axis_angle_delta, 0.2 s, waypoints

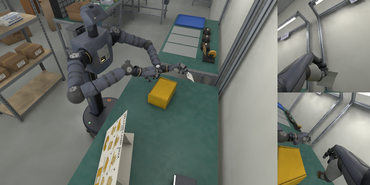R 580 -71 1108, 40 29 -87, 60 64 48, 28, tips 15 17 125, 15 77 125, 6 43 74, -10 40 66, -21 39 59. L 731 222 1010, 93 -1 -36, -33 -44 -84, 0, tips 15 -43 124, 23 -52 124, 6 -54 124, -10 -43 56, -22 -42 51. Base. Camera 833 -823 1797, -30 62 -72, 89 46 2

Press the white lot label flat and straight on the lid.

right position: 1.9 1.2 -2.3; rotation: -0.54 0.34 0.77 9.0; gripper: 2.8; thumb: 0.0 0.0 0.0; index: 0.0 -0.1 0.0; middle: 0.0 0.0 0.0; little: 0.0 0.0 0.0
left position: -3.4 -2.2 0.1; rotation: -0.31 -0.33 -0.89 7.3; thumb: 0.2 -0.8 -0.3; index: -0.1 0.5 -0.3; middle: 0.0 0.3 -0.1; ring: 0.0 0.0 0.0; little: 0.1 0.0 0.0
base: 0.0 0.0 0.0
